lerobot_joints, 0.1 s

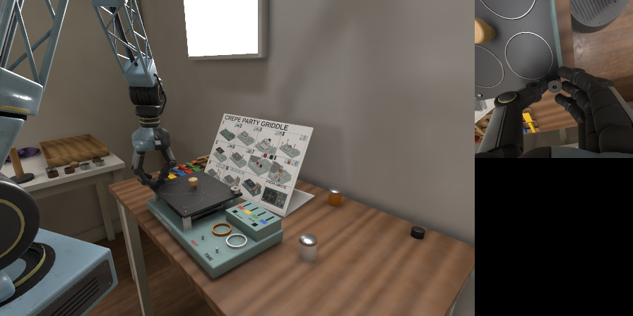R joints 15 21 28 125 -11 37 -116, 557 97 122, -2 5 -100, -73 68 5, 23, tips 0 -23 176, 30 16 176, 0 24 179, -30 14 176. Torso joints 469. Base. Camera -105 -478 484, 87 36 -34, 38 -93 -3
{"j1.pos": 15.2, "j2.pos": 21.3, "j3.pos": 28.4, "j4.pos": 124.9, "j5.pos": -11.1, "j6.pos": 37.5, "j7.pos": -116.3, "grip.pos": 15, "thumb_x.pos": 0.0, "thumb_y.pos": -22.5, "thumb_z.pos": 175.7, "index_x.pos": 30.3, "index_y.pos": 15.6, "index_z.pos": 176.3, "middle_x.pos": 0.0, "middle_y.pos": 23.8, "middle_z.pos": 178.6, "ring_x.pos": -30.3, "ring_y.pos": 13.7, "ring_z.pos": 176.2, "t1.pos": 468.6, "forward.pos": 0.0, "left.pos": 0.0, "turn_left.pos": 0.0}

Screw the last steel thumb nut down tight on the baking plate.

{"j1.pos": 10.6, "j2.pos": 19.9, "j3.pos": 23.0, "j4.pos": 125.9, "j5.pos": -7.6, "j6.pos": 35.4, "j7.pos": -96.5, "grip.pos": 5, "thumb_x.pos": 0.0, "thumb_y.pos": -14.2, "thumb_z.pos": 172.8, "index_x.pos": 30.3, "index_y.pos": 15.7, "index_z.pos": 176.2, "middle_x.pos": 0.0, "middle_y.pos": 12.6, "middle_z.pos": 175.6, "ring_x.pos": -30.3, "ring_y.pos": 13.7, "ring_z.pos": 176.1, "t1.pos": 468.5, "forward.pos": -0.1, "left.pos": 0.0, "turn_left.pos": 0.0}
